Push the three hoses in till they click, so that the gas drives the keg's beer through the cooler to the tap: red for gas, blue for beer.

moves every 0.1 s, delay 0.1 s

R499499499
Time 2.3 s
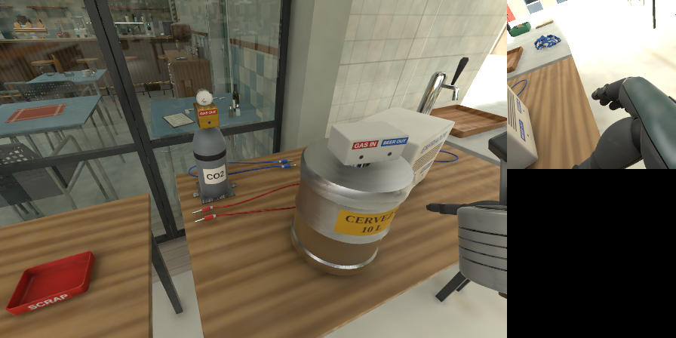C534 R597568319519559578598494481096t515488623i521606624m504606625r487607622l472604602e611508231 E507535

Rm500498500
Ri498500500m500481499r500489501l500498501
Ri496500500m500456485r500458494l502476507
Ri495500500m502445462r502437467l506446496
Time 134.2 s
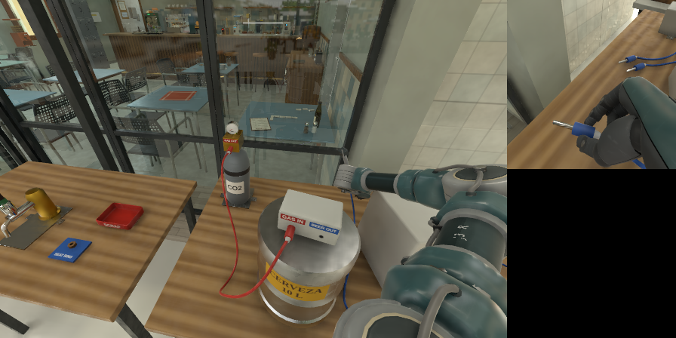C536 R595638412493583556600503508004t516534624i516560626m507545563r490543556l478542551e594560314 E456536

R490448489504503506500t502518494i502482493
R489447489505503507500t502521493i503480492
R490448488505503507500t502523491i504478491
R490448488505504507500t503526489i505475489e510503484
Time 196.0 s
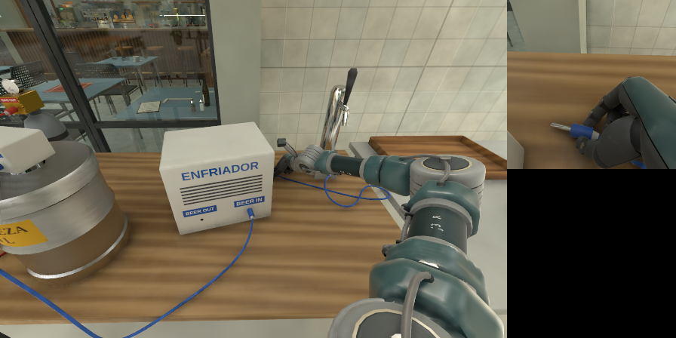C536 R521627421444582514525500597003t516532624i517558625m506544571r490540563l479539557e585561324 E456536

R506484497m500500497l500500498
R508474496t502521492i504480492m500500497r500500497l500500498
R509471495t501513496i501488496m500500497r500500497l500500498
R508475496m500500497l500501498
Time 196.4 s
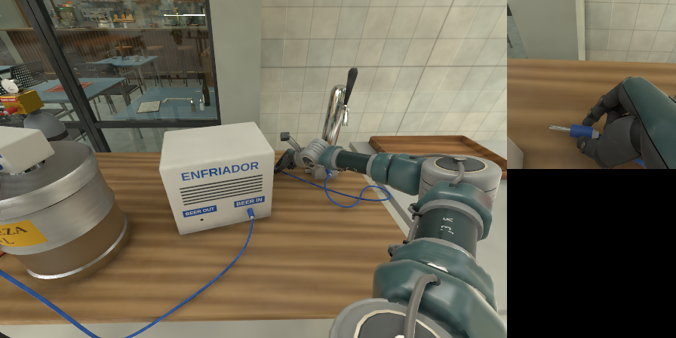C536 R524619419445582514525500597003t515533624i520558626m506544567r491540559l479540554e588559320 E456536

R505482497t503513496i498487495m500500497r500501498l500501498
R503490498m500500497l500501498
hold
Rm500501498r499501499l500501499
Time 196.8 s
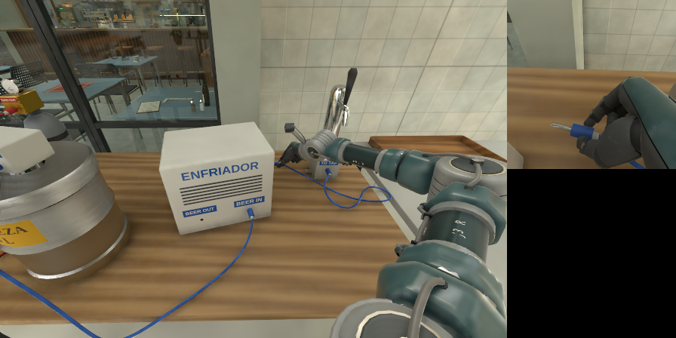C536 R526614419445582514525500597004t516533624i516559626m506544564r491541558l479541552e590558319 E456536

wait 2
Rr500501499
R500494496
R500485493500501501500
R500479485500503501500e510499490
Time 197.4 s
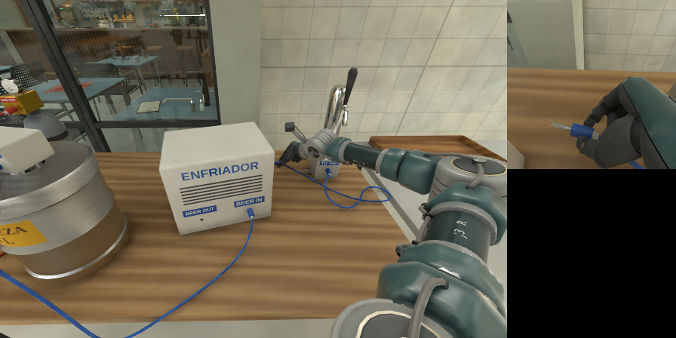C536 R526613418445582514525500597004t516533624i516559626m506545562r490542556l478542551e590558318 E456536

R501478474500506502500e516499483
R501483470500508502500e517500482
R501490474499507502500t502515496i502485495r500501499
R500496482499504502500t503517494i503482493
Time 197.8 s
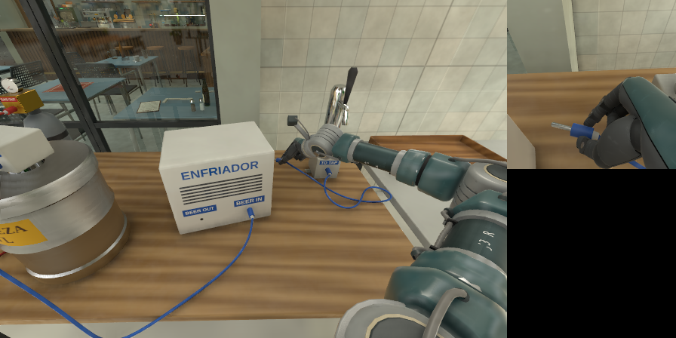C536 R526605409444581519534501594004t516533624i516559626m506545562r490542556l478542551e596557312 E456536

Rt502513496i502487495
hold
hold
hold
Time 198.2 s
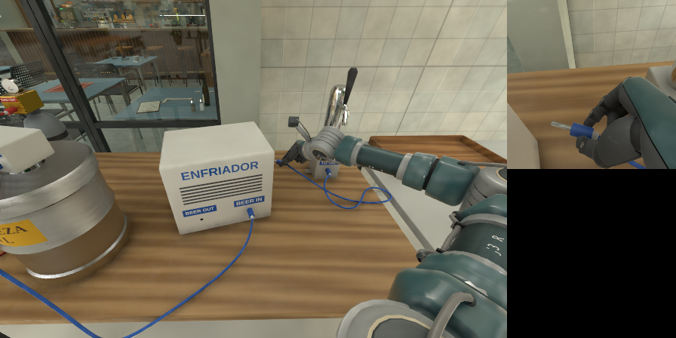C536 R526604406443580520536502593005t517533624i516559626m506545562r490543556l478542551e598557309 E456536

B499503498
B496513493
B491526485
B486540477
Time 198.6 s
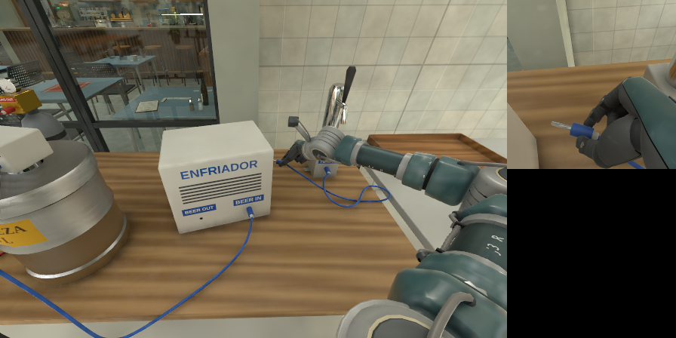C536 R526605406443580519535503593005t517533624i516559626m506545562r490543556l478542551e597557308 E456536

R499496495 B482550470
B480557466
B479560465
B480559466
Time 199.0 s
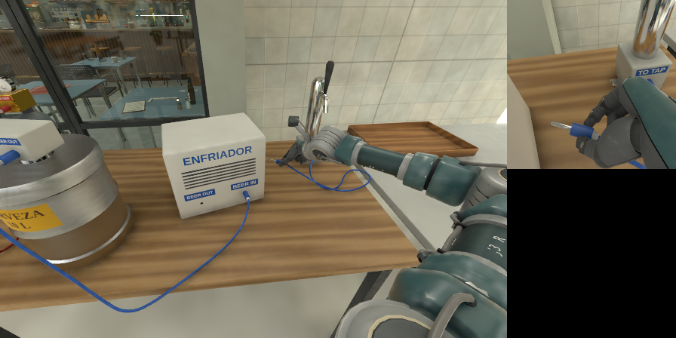C536 R526604406443580520536502593004t517533624i516559626m506545562r490543556l478542551e598557309 E456536

B482554468
B484547472
B487537478
B491524485
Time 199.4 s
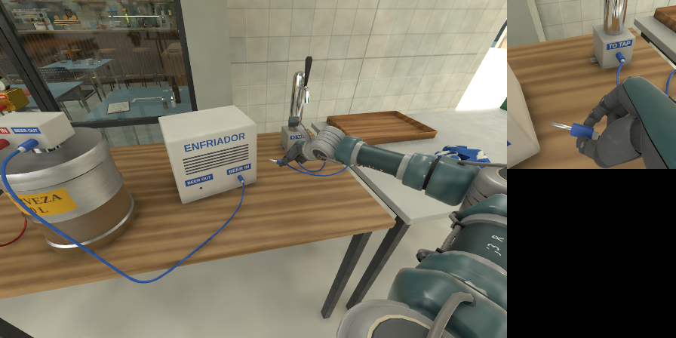C536 R527604407443580520536502593004t516533624i516559626m506545562r490543556l478542551e598557310 E456536

B496510493
hold
hold
hold
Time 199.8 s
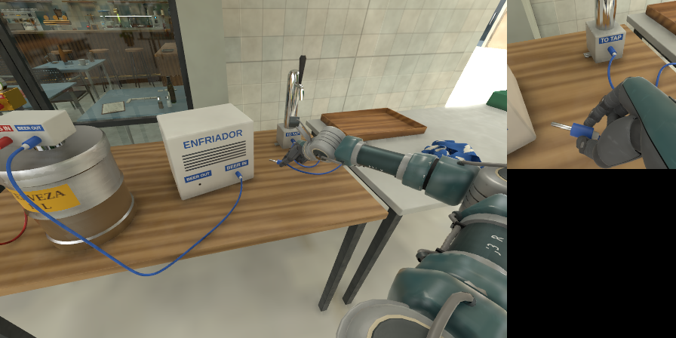C536 R527605407443580520536502593004t516533624i516559626m506545562r490543556l478542551e598557309 E456536

hold
hold
hold
hold
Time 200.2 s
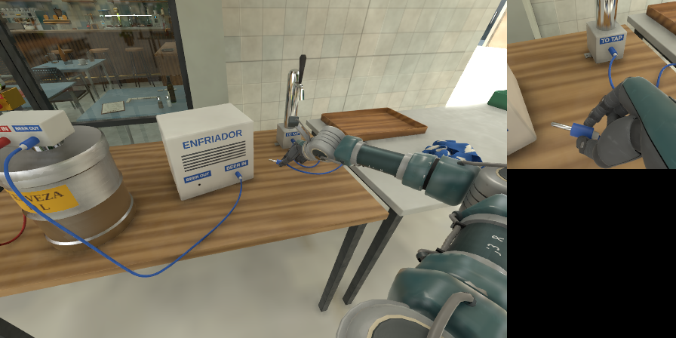C536 R526604406443580520535502593004t516533624i516559626m506545562r490543556l478542551e598557309 E456536

hold
hold
hold
R495493490499501502500
R488488481497503505500
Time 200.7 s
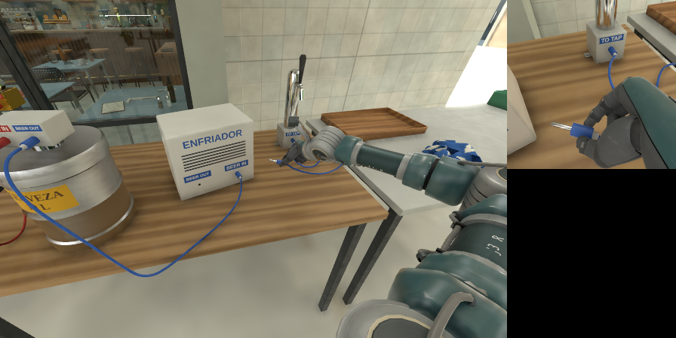C536 R526604406443580520536502593004t516533624i516559626m506545562r490543556l478542551e598557309 E456536

R477484474495507507500
R467484471493510508500
R459489472492512508500t503514496i502485495
R454494475492514507500
